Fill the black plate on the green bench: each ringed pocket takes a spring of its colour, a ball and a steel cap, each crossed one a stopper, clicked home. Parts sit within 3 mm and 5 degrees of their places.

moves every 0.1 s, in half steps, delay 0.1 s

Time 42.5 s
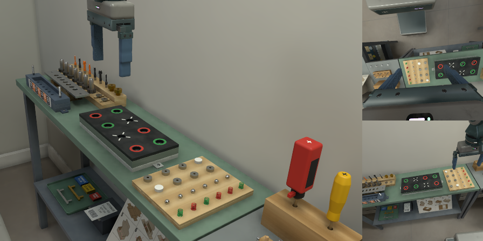C526 R467564432500600500443500582110e417486361

hold
B504500506
B514500520
B527501539
R501502504 B537502554
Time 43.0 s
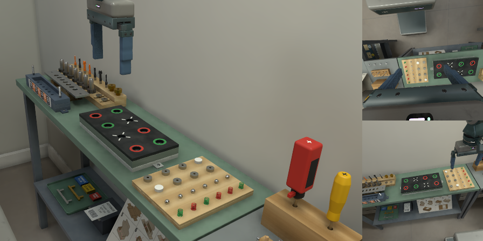C526 R466564439501600500438500579110e421486365

B542502560
R498500501 B542502558
B536502551
B526501538
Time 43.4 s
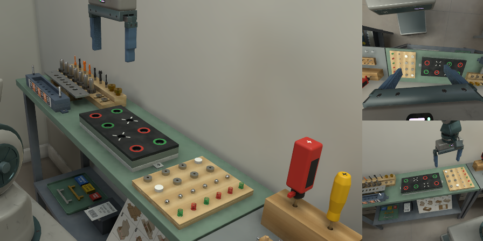C526 R462564461500600500425500567110e431486380

B513501518
R500498496
R502498496
hold
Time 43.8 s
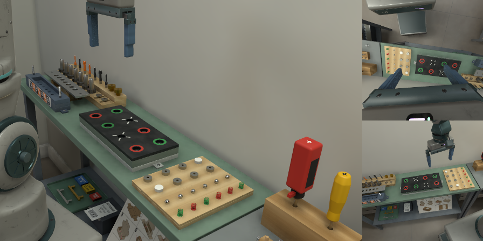C526 R461564464500600500423500564110e432486383

hold
hold
hold
R504504495500500500460 B500500500
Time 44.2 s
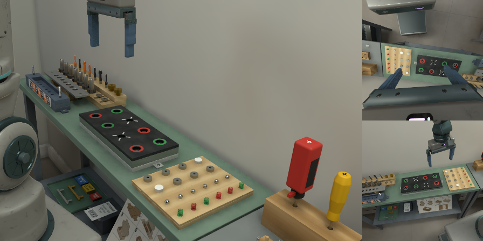C526 R461564464500600500423500564110e432486383

R512512488500502500460
R526528473500504500460
R536546459500506500460
R544560453500506500473
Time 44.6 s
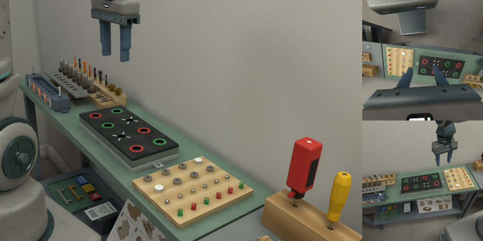C526 R466570459500600500425500566029e432486381

R547568450500508500500
R547572451500508500500
R547572451500508500500
R547570451500506500500
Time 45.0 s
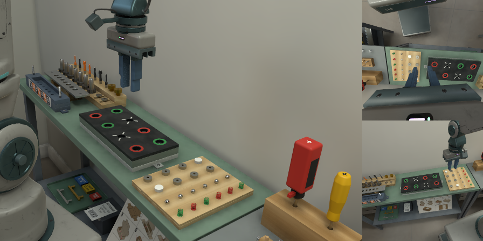C526 R477586448500600500429500571025e434486382

R547570451500506500500
R547572451500508500500
R547572451500508500500
R547570451499508498500
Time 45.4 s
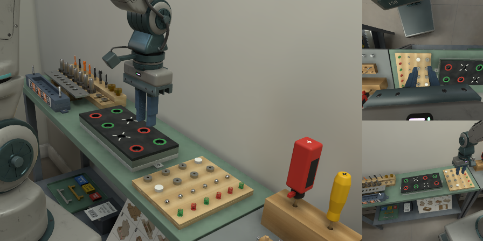C526 R487601437499600500433500574025e439487387

R549570449499508498500
R547570451500506500500
R548570452502506499500
R546566452500508500500
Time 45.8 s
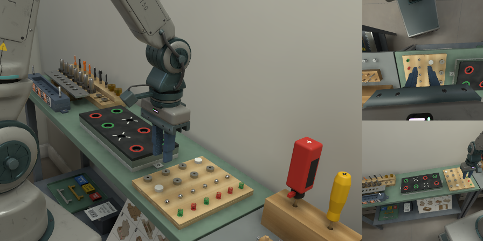C526 R497617426500600500437500578025e450490395

R543562455499508498500
R535554465
R522544475500502500500
R512530486500502500500
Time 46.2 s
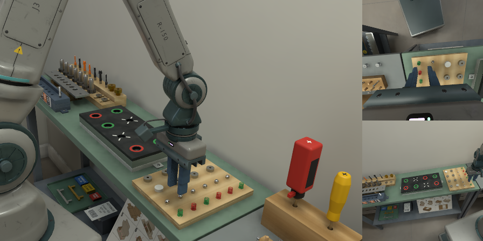C526 R505629418500600500440500580025e461495401

R506520494
R500512500
hold
hold
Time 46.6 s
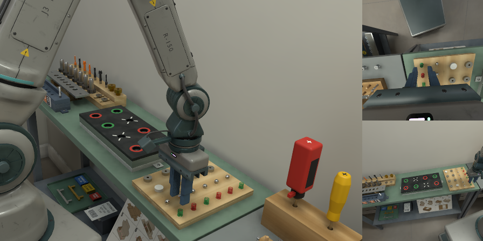C526 R505632417500600500440500580025e464496402

R500500500
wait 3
R502504499
R506510499
R506518499
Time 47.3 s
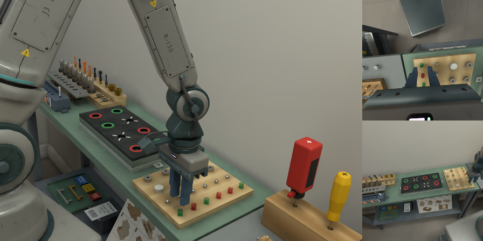C526 R506633417500600500440500580025e465497402

R503524498
R502526499
R502526499
R502520499
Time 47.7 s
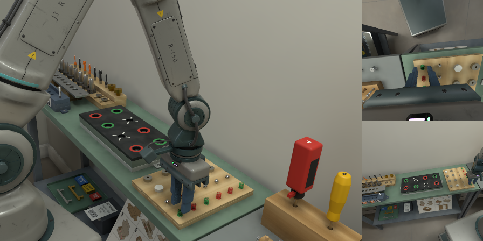C526 R506639417500600500440500580025e470500404

R500512500
hold
hold
R500500500500500500481
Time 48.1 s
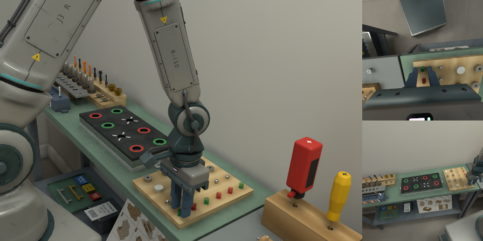C526 R506640417500600500440500580025e471501405

hold
hold
hold
R500500500500500500496
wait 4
R500490500
R498476504
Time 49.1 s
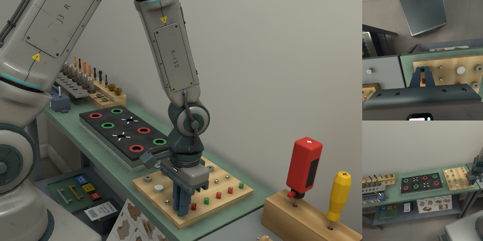C526 R506640417500600500440500580010e471500405

R488460519
R476452538
R462450560
R453456577
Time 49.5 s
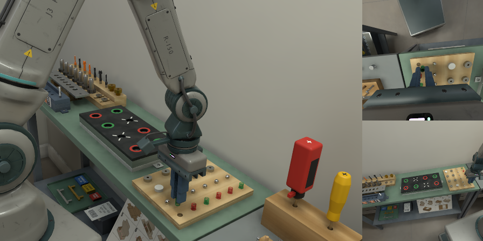C526 R503631423500600500440500580010e460495404

R449472587
R448488588
R448496588
R449500587
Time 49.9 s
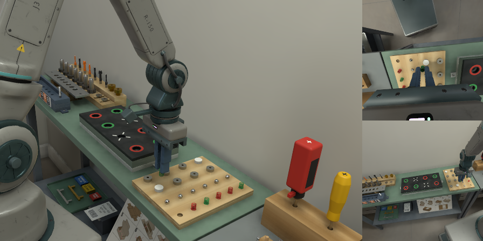C526 R492626441500600500441500580010e451495410

R448500588
R448500588
R448500588
R449500587
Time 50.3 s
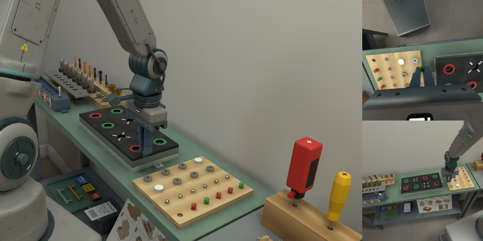C526 R480626461500600500440500580010e446498419

R450500588
R448500588
R448500588
R448498588
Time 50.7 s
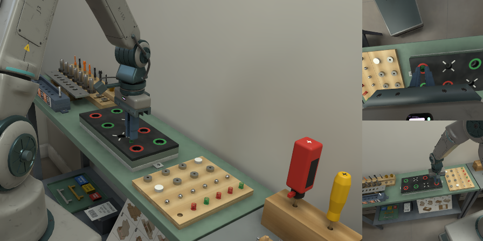C526 R469626480500600500441500580010e441503428

R448498588e467530546
R449500587
R450502584
R456502578
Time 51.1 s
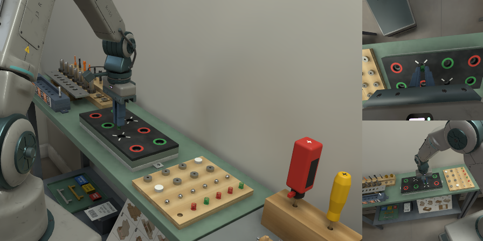C526 R458626499500600500441500580010e434510438

R464506561
R473510544
R486512523
R495510510
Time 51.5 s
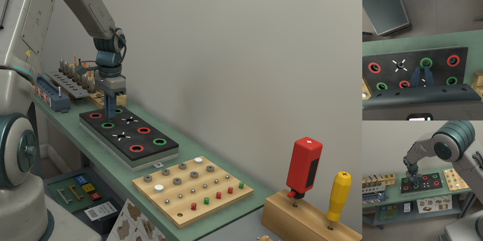C526 R451628511500600500441500580010e432515444

R499508503
hold
hold
hold
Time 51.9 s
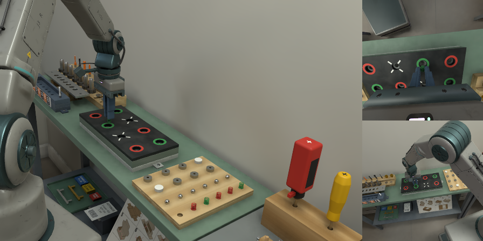C526 R450629512500600500441500580010e432516444

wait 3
R496504498
R495508496
R493512497
R495516499
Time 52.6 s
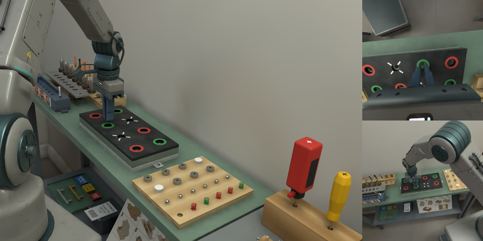C526 R449631511500600500441500580010e432516445

R497518499
R500514500
R502510499
R500508500
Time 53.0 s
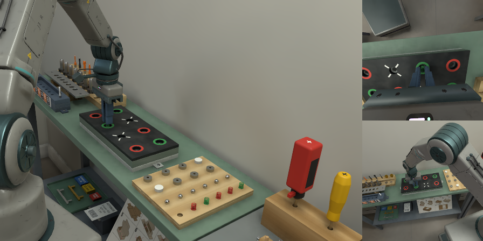C526 R449634511500600500441500580010e432518446

R500508500
hold
R500506500
hold
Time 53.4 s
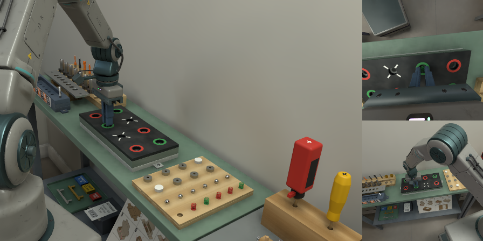C526 R449634512500600500441500580010e432518446

hold
R499504498
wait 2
R498502497
R497502499
R498502501
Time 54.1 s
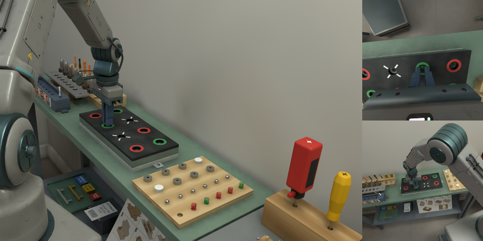C526 R449635511500600500441500580010e432518446

R501502502
R503502501
R502502499
R501502497
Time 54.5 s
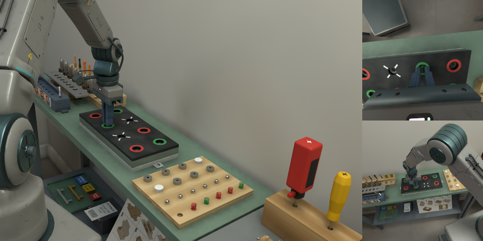C526 R449635512500600500441500580010e432518446

R498502497
hold
hold
R500504500
hold
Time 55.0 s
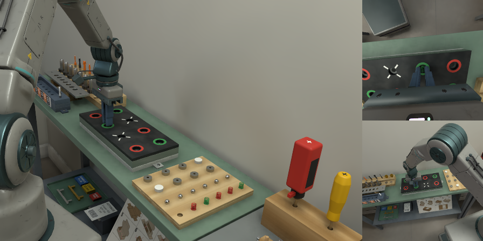C526 R449635511500600500441500580010e432518446

hold
R499502498
R496502498
hold
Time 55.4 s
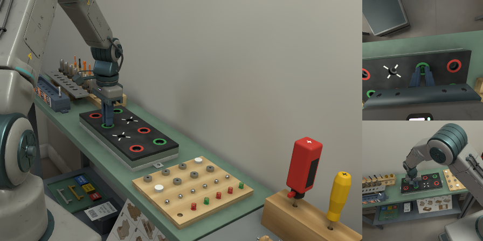C526 R449635511500600500441500580010e432518446

R497502502
R500502504
hold
R504502502
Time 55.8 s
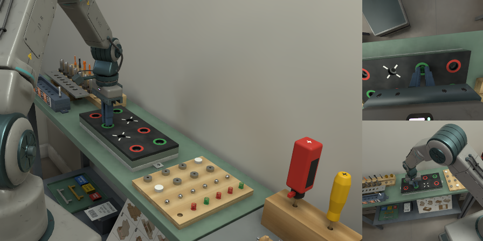C526 R449635512500600500441500580010e432518446

R504500500
R503500498
R501500495
hold
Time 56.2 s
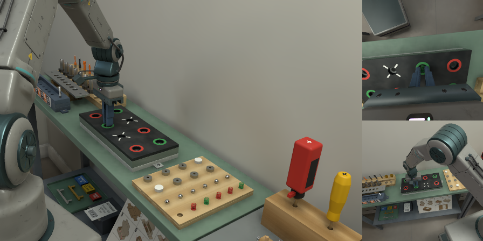C526 R449635511500600500440499580010e432518446

R500500496
R498500497
R496502498
R498502501
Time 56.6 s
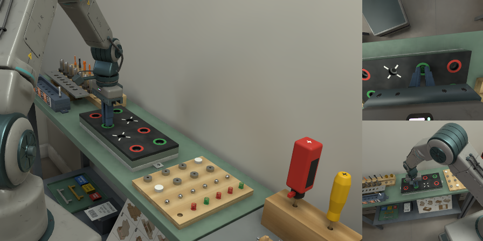C526 R449635511500600501441499580010e432518446

R501504502
hold
hold
hold
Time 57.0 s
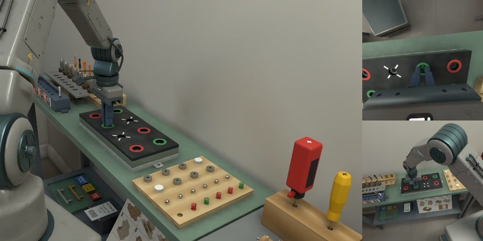C526 R449635511500600500441500580010e432518446

R497502499
R496502498
R495502499
R495502503
hold
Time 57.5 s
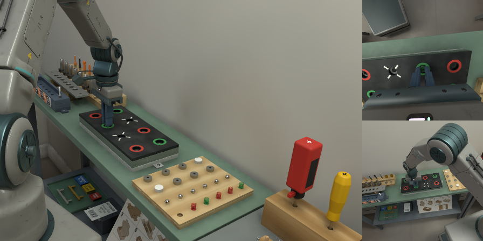C526 R449635511500600500441500580010e431518446

R499502505500500500500
R503502505
R505502504
R504502502
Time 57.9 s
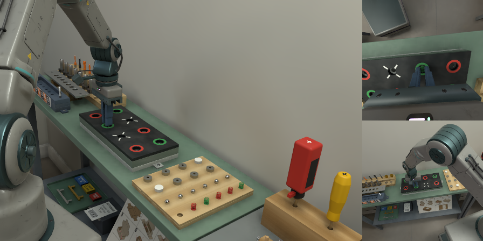C526 R449635512500600500441500580010e431518447

R504500500
R502500496
R501500495
R501500495
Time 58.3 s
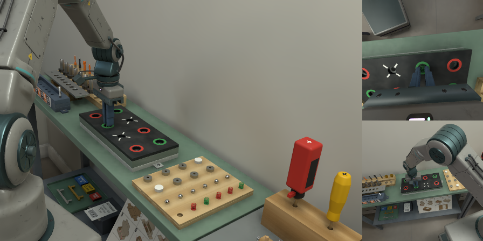C526 R450635512500600500441500580010e432518446

R500500493
R498500492
R496500493
R495502496
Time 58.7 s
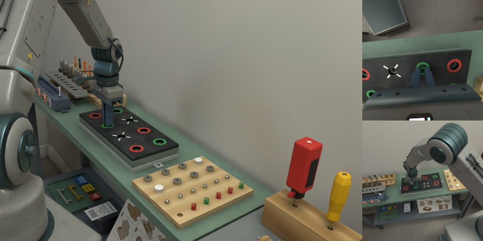C526 R449635511500600501441499580011e432517446

R497502499
R498502501
R501504502
hold
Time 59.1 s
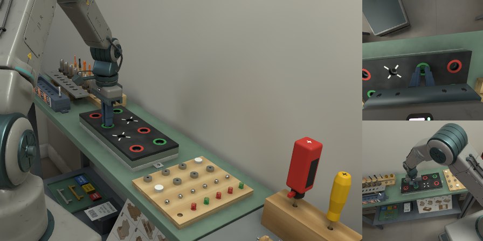C526 R449635511500600500441500580011e431518446

hold
hold
R500500500
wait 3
R500500500500500500515
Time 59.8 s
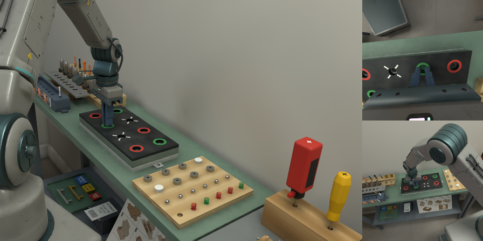C526 R449635511500600500441500580011e431518446

hold
hold
hold
hold
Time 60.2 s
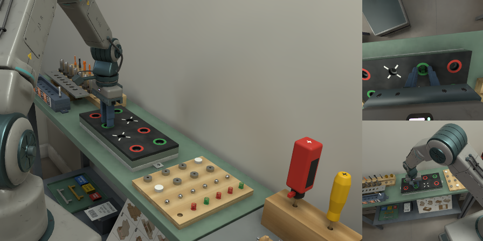C526 R449635511500600500441500580026e431518446

hold
R500502500500456500508
R500502500500412500500
R503502501500398500500
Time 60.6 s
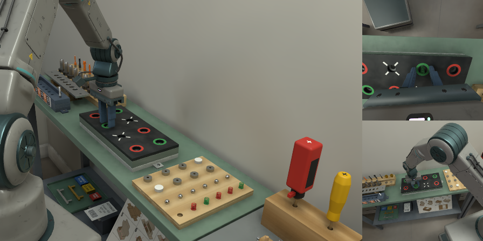C526 R449635511500600500418500557034e435518446

R502500499500396500500
R500500500500396500500
R500500500500396500500
R500500500500396500500
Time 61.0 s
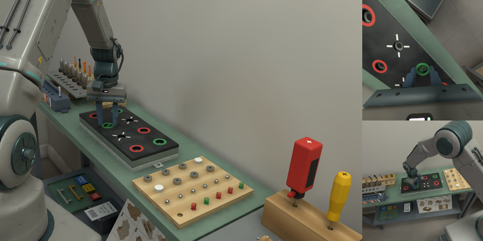C526 R449635511500600500401500483034e443518445

R502500499498404501500
R502500499498440501500
R500500500500478500500
hold
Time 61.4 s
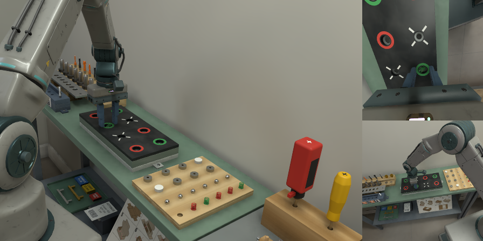C526 R449635511500600500420500440034e448518444

hold
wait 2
R500502500
hold
R501502502
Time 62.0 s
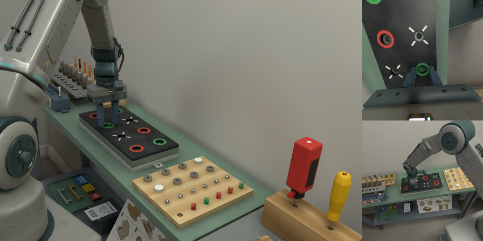C526 R449635511500600500420500441034e448518444

R500502500
hold
R502502499
R500502500
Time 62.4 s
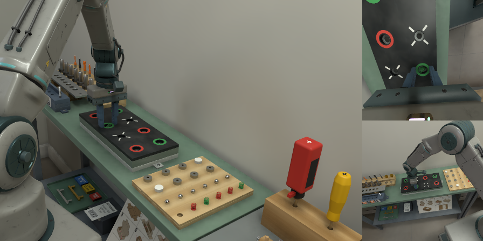C526 R449636511500600500420500441034e448519445

R500504500
R500500500
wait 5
R500500500500500500491
hold
hold
hold
